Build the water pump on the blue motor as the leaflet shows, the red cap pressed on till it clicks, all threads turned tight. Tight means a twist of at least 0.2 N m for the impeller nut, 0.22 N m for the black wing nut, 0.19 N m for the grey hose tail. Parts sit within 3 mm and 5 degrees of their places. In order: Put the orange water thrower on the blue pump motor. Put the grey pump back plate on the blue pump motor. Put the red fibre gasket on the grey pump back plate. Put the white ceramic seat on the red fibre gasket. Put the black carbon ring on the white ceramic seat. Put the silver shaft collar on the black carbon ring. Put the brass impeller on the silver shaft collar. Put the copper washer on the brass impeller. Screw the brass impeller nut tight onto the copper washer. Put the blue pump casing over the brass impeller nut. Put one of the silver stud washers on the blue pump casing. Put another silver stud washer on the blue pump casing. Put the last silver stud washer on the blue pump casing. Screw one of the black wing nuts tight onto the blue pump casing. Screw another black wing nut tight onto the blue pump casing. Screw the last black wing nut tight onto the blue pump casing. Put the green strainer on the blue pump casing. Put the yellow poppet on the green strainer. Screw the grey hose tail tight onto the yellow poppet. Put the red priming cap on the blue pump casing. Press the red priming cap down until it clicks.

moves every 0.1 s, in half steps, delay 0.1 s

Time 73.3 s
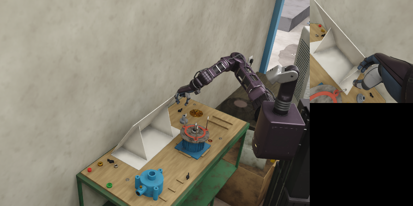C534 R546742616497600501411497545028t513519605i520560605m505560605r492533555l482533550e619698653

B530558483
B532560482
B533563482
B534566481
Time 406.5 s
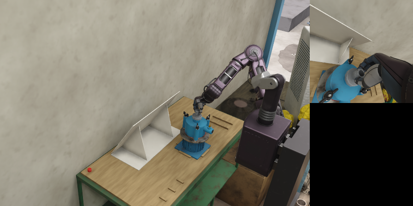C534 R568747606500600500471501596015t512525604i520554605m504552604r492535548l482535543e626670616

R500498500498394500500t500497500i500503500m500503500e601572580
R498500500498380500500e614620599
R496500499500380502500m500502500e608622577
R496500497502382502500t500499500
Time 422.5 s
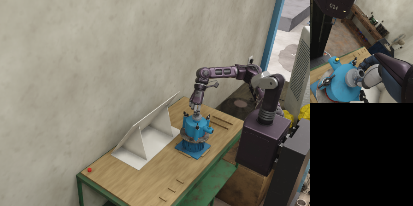C534 R567748606500600500475500403019t513523605i521555606m505554605r492534555l482533550e635705635

R502500498502594498500t500515496i499494498m500496498r500500497l500500498e575478500
R504498499502618500500t500514496
R501498496502616500500t503514496i499493498m500495498r500500498l501500498
R499498496500608502500t505513495i498492497m499494497r500500498l501500498e558466486
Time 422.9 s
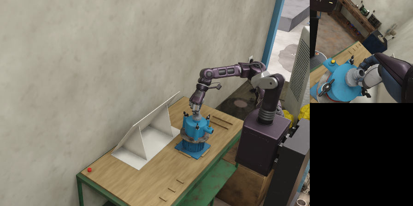C534 R567748607501600501438501422016t510526604i520554605m505554604r492534553l482533548e644701635

R499498496500602502500t506515495i498490497m499491497r500500498
R501498496500600502500r500500498l500500498
R501498496502596500500e499486496
R501498496502604500500t506516495m500494498r499500498l500500498e477502504
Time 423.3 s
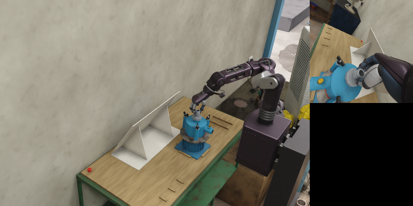C534 R567748606501600500402500481015t510525604i520554605m505552604r492534551l483533546e652693632

R500498498502614500500
R498498498500620500500e417446478
R499498496500624500500r500501498l500501499e394402448
R499498496502624500500e384376413
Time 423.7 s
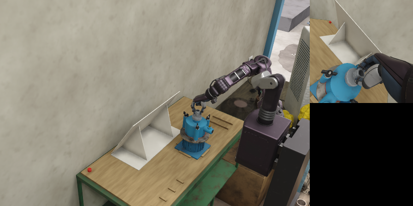C534 R568748607501600499415501553015t511525604i520554605m505552604r491534549l482533544e642689631

R500498498504620499500e385378385
R500498498504590499500e418414403
R500496500502546500500
hold
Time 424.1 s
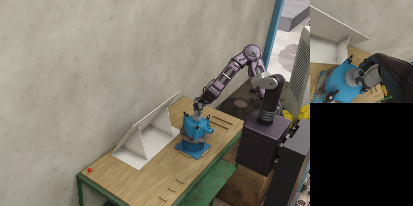C534 R568748606500600501477500597015t511525604i520554605m505552605r492534548l482534543e622667612

hold
R498498500
R498500498500500500500
hold
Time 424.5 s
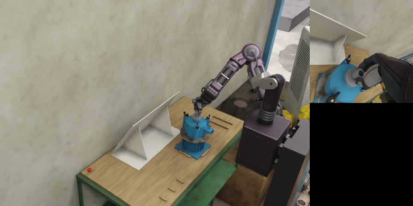C534 R568748606499600500481500598015t512525604i520553605m505551604r492534548l482534543e621666611

hold
hold
hold
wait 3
R498498500500454498500t505515496i499492498m500496498r500501500l500501500
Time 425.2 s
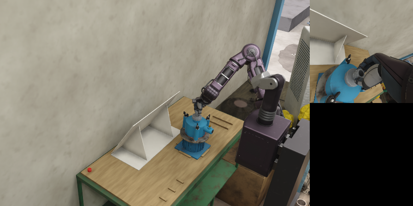C534 R568748606499600500481500598015t512525604i520553605m505551604r492534548l482534543e621667611

R496498499500408498500t502506498i499497499m500498499e581534558
R496498497498382500500t499500500i500501500m500501500r500499500l500499500e611582592
R496500497498380500500t498497500i500502500m500503500r500499500l500499500e616620599
R496500497500380502500t498497500i500502500m500504500e608618573
